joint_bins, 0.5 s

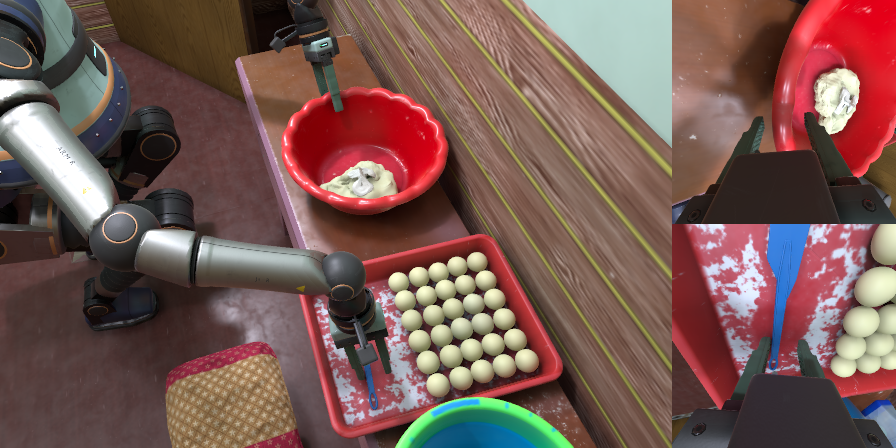R joints 47 61 -48 47 60 -65 -95, 462 -655 22, 14 -29 -95, 97 -14 19, 34. L joints 75 -3 -83 39 96 -60 44, 577 -96 96, 9 -51 -85, 13 -84 52, 50. Torso joints 24. Camera 321 -918 838, 18 56 -81, 95 -32 -1

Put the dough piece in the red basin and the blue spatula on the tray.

129 147 132 161 131 108 140 109 138 150 131 163 126 118 146 161 128
